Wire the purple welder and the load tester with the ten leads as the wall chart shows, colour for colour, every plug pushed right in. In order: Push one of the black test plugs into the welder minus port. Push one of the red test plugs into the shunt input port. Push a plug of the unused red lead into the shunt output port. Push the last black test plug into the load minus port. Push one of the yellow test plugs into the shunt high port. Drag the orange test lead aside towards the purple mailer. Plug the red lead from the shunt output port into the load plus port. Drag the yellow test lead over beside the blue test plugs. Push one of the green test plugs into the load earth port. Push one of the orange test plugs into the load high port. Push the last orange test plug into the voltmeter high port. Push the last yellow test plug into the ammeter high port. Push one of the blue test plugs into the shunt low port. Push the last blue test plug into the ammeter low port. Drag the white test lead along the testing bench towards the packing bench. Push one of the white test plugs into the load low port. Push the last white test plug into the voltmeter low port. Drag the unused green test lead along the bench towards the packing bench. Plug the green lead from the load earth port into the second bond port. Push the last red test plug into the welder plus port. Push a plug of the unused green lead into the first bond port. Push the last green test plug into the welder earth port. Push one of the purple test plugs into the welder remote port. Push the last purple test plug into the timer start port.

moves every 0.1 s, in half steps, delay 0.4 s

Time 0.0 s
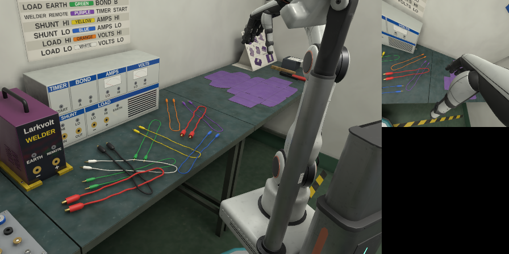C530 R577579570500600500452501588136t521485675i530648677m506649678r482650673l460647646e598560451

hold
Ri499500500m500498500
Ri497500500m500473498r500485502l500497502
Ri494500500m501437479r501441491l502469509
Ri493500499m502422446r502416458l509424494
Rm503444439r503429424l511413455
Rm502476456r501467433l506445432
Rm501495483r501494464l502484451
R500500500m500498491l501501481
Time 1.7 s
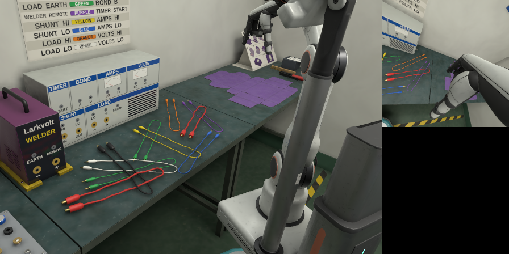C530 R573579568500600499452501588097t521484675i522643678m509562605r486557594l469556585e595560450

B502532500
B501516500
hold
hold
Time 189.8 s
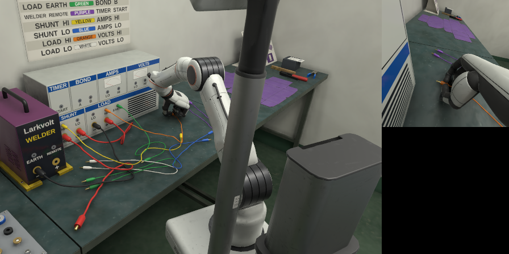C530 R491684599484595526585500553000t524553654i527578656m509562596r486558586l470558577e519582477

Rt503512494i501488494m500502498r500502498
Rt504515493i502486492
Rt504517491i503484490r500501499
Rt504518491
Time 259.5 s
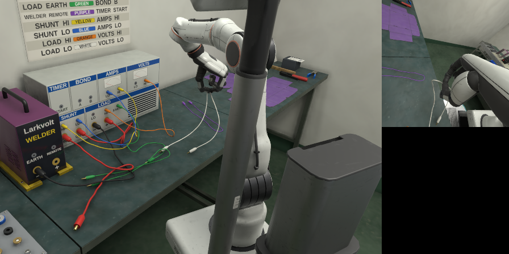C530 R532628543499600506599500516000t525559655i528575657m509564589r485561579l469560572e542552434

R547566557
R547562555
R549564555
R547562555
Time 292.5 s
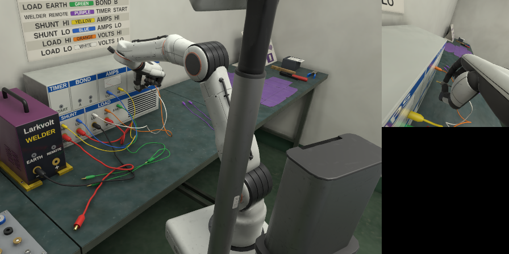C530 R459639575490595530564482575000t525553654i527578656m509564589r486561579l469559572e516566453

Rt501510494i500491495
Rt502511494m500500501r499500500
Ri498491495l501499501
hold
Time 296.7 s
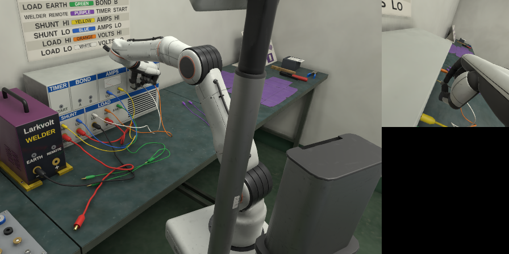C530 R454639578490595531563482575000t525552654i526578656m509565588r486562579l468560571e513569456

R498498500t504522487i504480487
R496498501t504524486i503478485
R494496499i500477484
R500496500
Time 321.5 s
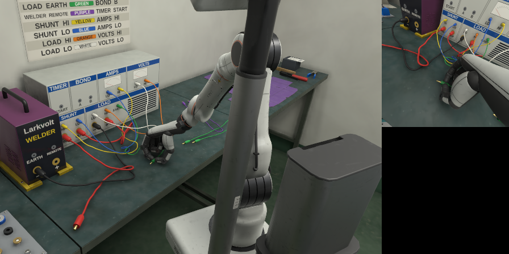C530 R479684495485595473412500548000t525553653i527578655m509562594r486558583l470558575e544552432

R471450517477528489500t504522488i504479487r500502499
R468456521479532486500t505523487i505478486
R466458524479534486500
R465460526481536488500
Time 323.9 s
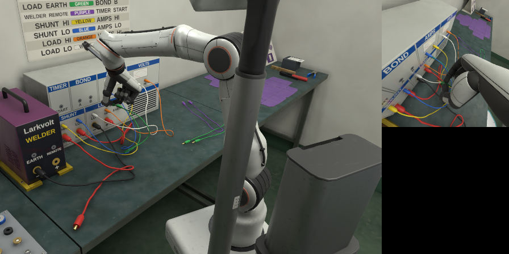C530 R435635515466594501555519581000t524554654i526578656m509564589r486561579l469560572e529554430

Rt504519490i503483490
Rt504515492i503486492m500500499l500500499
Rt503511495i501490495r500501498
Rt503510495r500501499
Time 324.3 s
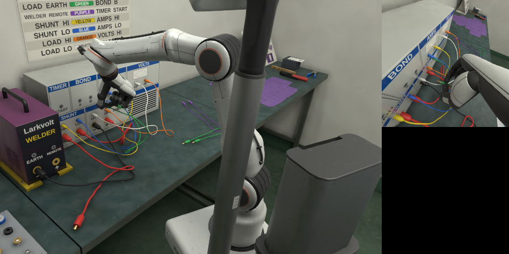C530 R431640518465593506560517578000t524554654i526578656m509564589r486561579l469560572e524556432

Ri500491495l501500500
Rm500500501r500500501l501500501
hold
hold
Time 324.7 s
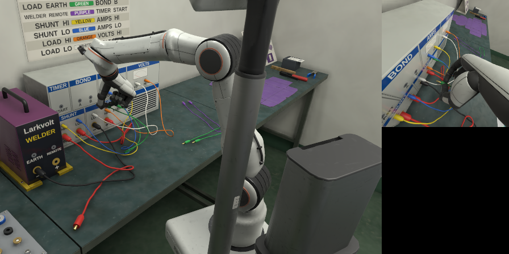C530 R431639518465593506560517578000t525553654i527578656m509564588r485561578l468560571e524556432

hold
hold
R504496499
hold
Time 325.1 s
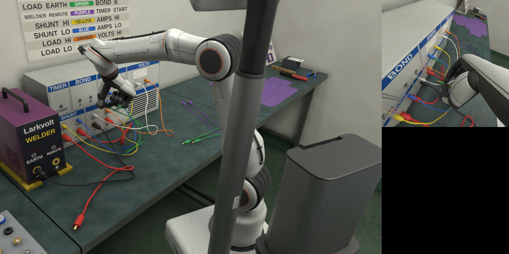C530 R431639518465593506560517578000t526553654i526578656m509564588r486561579l468560572e524556432

R504496499
hold
hold
R491498508
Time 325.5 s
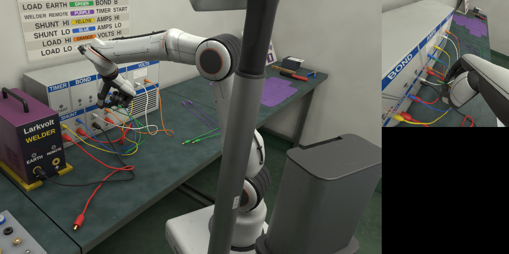C530 R431639518465593506560517578000t526553654i526578656m509564589r486561579l468560572e524556432

R478498519
R466500530
R460500533500498500500t502512494i502489494
R462498531t502514493i503487493
R469496527500498500500t502517491i503485491
R479496519t503519489i504483489
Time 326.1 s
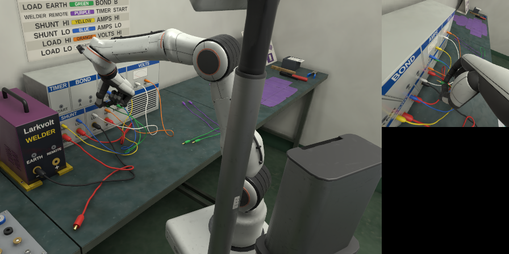C530 R429639520465593506560517578000t526553654i526578656m509564589r486561579l468560572e521557433

R488498511t504521488i504480487
R497498505i504481488
Rt503517491i503485491m500500499r500501498l500500499
Rt502512494i502489494m500501498l500501498
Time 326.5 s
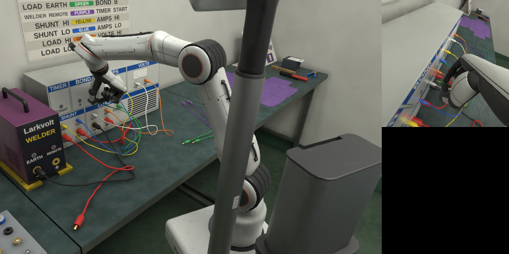C530 R420639527466594505559517579000t526553654i527578656m509564589r486561579l468560572e513562439

R502498500500500502500t502510495i502491495m500500499l500500499
Rr499500500l501500501
Rm500499501
R504496499
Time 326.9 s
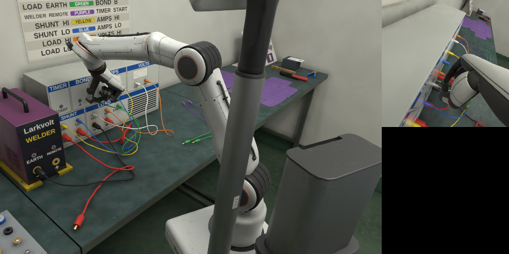C530 R418639528466594505559517579000t526553654i526578656m509564588r486562579l468560572e511563441

hold
hold
hold
hold
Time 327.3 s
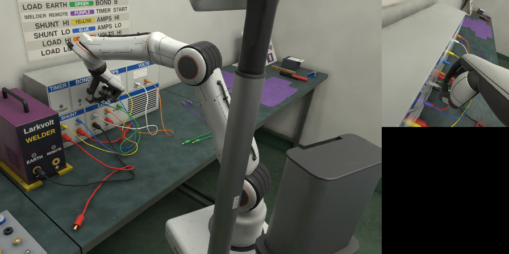C530 R418639528465594505559518579000t526553654i526578656m509564587r485562578l468560571e511563440

Rm500500501r500500501l501499501
hold
hold
hold
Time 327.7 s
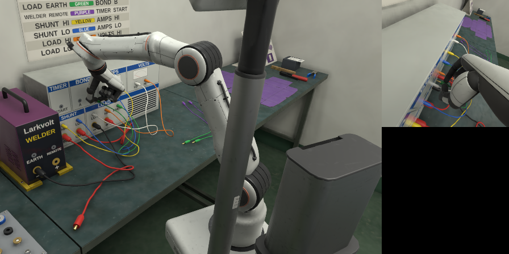C530 R418639528465594505559518579000t526553654i526578656m509564588r485562578l468560571e511563440

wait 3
R500496500
R497494503
R495494505500500498500
R495498505
R495500505
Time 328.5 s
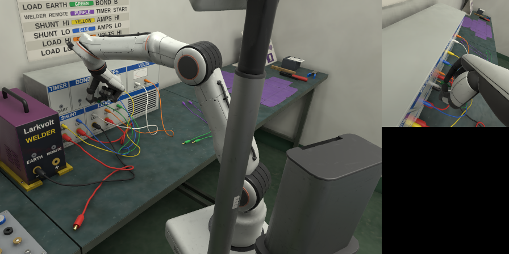C530 R418639528465594505559518579000t526553654i526578656m509564589r485562580l468559572e511563440

R495498505
R497496505
hold
hold
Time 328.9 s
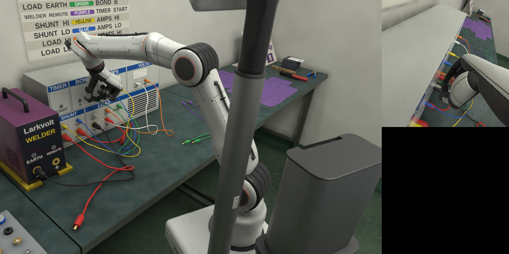C530 R416639530466594505559517579000t526553654i526578656m509564589r485562580l468559572e509565442

hold
hold
R502498500500500502500
R498498502
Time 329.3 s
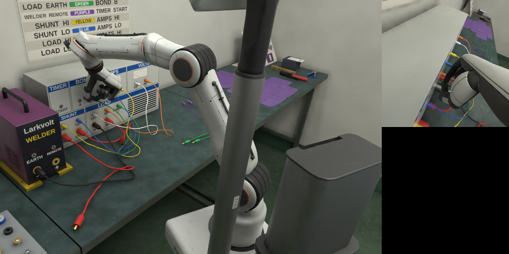C530 R415639530466594505559517579000t526553654i526578656m509564589r485562580l468559572e508565442

R497498505501502504500
R495498505503502503500t502512494i502489494
R495496505503502503500t503514493i502487493
R493496506503504503500t504516491i503485491
R495498505502508502500t504519490i504482490
R495496505500508500500t504521488i504480487
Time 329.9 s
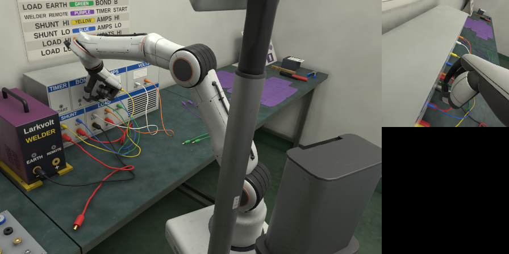C530 R415639531465593505559518579000t525553654i526578656m509564589r485562580l468559572e508566443

R491496508500508500500t505524487i504478486
R492498510500508500500
R490498510500508498500
R490498510500506498500t505523487i505478485
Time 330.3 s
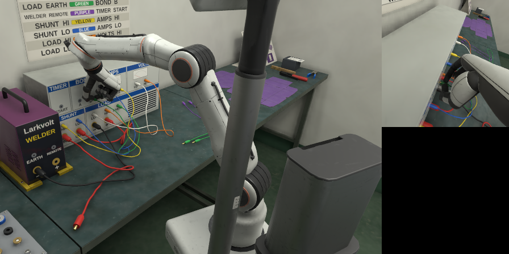C530 R413639532463593508562518577000t525553654i527578656m509564589r485562580l468559572e507566443

R492498510500506500500
hold
R495498507500500500500
hold
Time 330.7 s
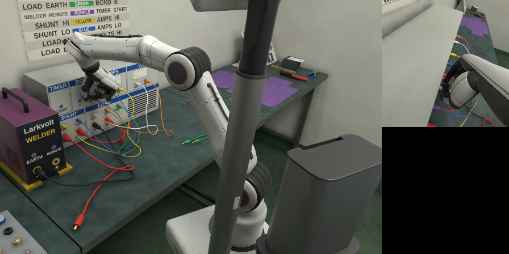C530 R412639532464593510566518573000t523554654i526578656m509564589r485562580l468559572e504569444

hold
R497498507500494500500t503513494i503487493
R501498504502486502500t500501499i500498499
R503498503502484502500t500499500i500501500
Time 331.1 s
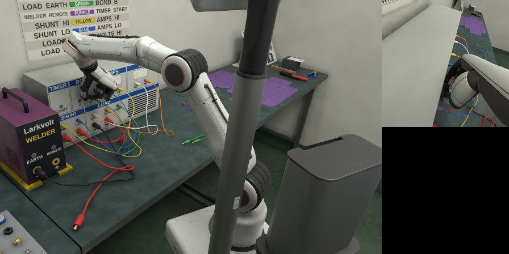C530 R412639533465593511568518571000t522554654i526578656m509564589r485562580l468559572e503570445

R504500501502488502500t500498500i499502500
R504500499500492502500t500498500i499503500
R507496496t500498500i499503500
R519478492500498500500t501492501i499508500m500499505r500499502l500499502
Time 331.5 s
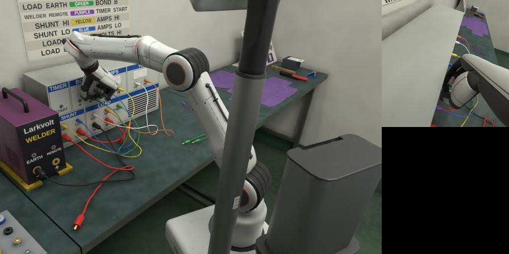C530 R412639533464593510565517574000t522553654i527578657m509564589r485562580l468559572e504569444

R533456483500496500500t502491501m500499508r500497508l500499505
R543456464496490499500t502495500m500499508r500498505l501498504
R545474443491480498500t501500500i500501500m499500509r500498508l502498507
R538488428489464496500t500497500i499505500m499499508r500500505l501499505
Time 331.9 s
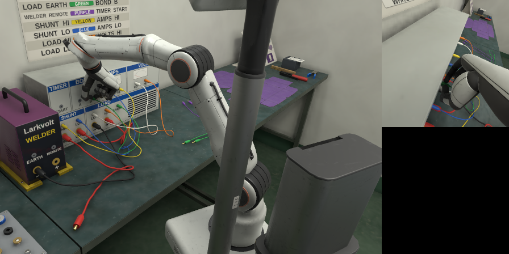C530 R412639533462592508560518578001t522550654i526581656m509564589r485562580l468559572e507566443

R529496418487450495500m500498506
R523502417485444497500m500500503r500500503l500500502
R521504416486442501500m500500502l501500502
R518504420488444503500r500499502
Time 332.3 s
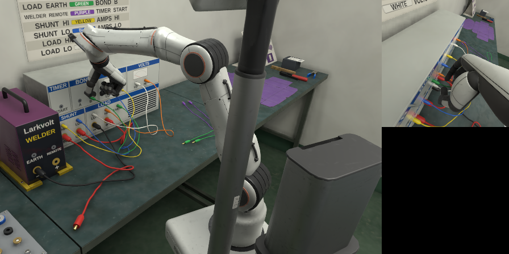C530 R420632525463593502553520583010t524544654i525588656m509563598r485559586l469557578e517560437

R517506419491442504500r500499502l501500502
R516512423493444508500l501499501
R513516426496446509500r500499501l500499501
R509524428496448511500
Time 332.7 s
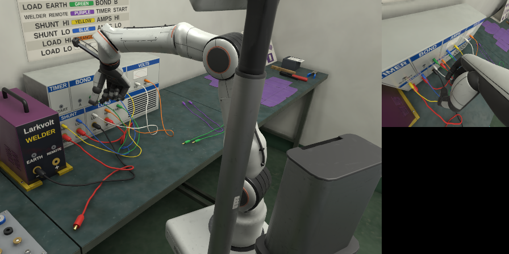C530 R425632506468592479517527595016t524540655i524593657m509562604r486559592l469556582e530554429

R505534429494450511500
R503544428494452511500
R501550428494454511500
R500550424494456511500
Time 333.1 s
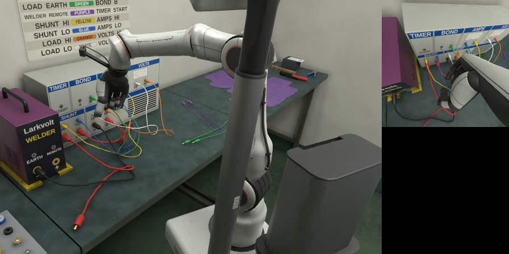C530 R428635488477590463476531592016t524540655i524593657m509561605r486557594l470556584e539551423

R499550420494456511500
R498548415494454511500
R499542412497454513500
R503536411499454515500
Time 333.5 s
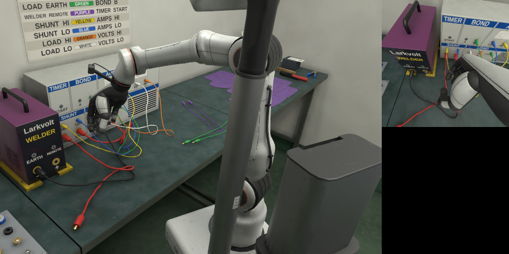C530 R429644471486587454442530575016t524540655i524593657m509561605r486557594l469555584e542551421

R505532409499454516500
R505530409500454518500
R505528411500456518500
R508530412500458520500
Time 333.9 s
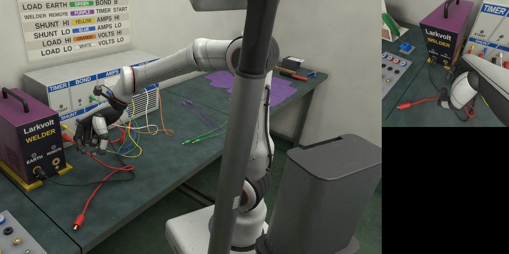C530 R429654453496586449417526550016t524540655i524593657m509561605r486557594l469555584e541551422

R507532419500460520500
R506538435502470518500
R506542452501480514500
R506538472497490507500
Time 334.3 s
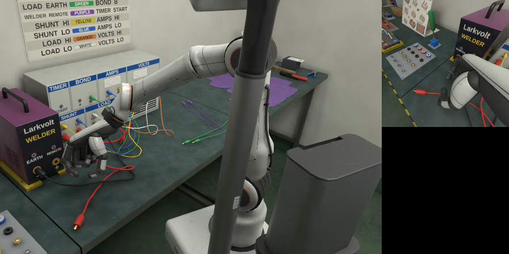C530 R431661434503587450403514518016t524540655i524593657m509561605r486557594l469555584e540551421

R503532485498496502500
R503518493
R502506498
hold
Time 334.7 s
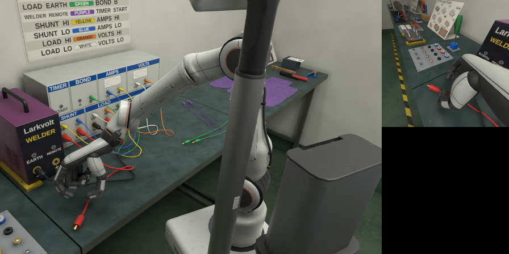C530 R432670420503588453400501495016t524540655i524593657m509561605r486557594l469555584e536551422

hold
hold
hold
hold
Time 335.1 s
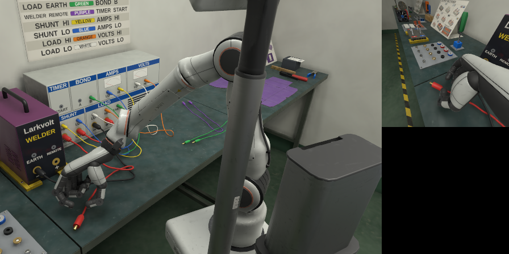C530 R432674417503588453400500493016t524540655i524593657m509561605r486557594l469555584e533552423

R503504487
R505512474498498500500
R504516471
R504516472
R504522483
R503528495
